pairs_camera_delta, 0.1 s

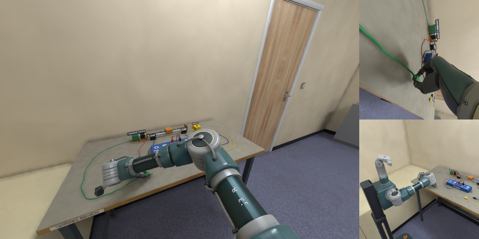R -173 275 605, 55 62 56, -41 -38 83, 3, tips 15 34 124, 16 60 125, 7 45 63, -10 42 57, -22 41 52. Base. Head -17 23. Camera 523, 0 -92 -39

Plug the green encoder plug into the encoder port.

position x=+3 y=-27 z=-4 rotation rx=+2.9 ry=+2.8 rz=+8.8 grip=-3 thumb thumb_x=+5 thumb_y=+33 thumb_z=-16 index index_x=+6 index_y=-31 index_z=-17 middle middle_x=+0 middle_y=+0 middle_z=+0 ring ring_x=+0 ring_y=+0 ring_z=+0 little little_x=+0 little_y=+1 little_z=-1 | base forward=+0 left=+0 turn_left=+0.0 | head pan=+0.0 tilt=-0.1
